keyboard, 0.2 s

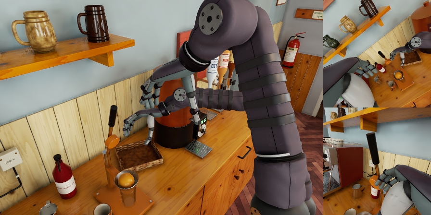R -103 567 718, -39 79 -47, -91 -25 33, 76, tips 15 -4 140, 21 88 141, 4 88 141, -12 88 136, -27 91 121. L 32 283 467, 0 100 0, 75 0 -66, 114, tips 15 24 137, 21 -109 141, 4 -109 141, -13 -110 136, -28 -111 118. Camera 953, 0 51 86, 100 0 0

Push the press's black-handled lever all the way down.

R> a9 r31 w8 k7 j4 x1
